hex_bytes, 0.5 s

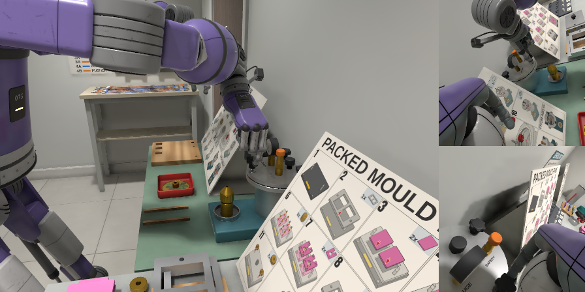R 69 253 578, 0 100 0, 37 0 -93, 11, tips 15 29 124, 16 64 125, 7 45 63, -11 43 55. L -57 157 862, 0 100 0, -70 0 71, 22, tips 15 -21 124, 15 -72 125, 6 -44 74, -10 -40 66. Base. Camera 423, 0 37 93, 100 0 0

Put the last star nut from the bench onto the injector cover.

7FE7FB84E8027FF81CFFF800800800800800800800800800800800800800800800800800800C62800800800800800800800800800800800800800800800
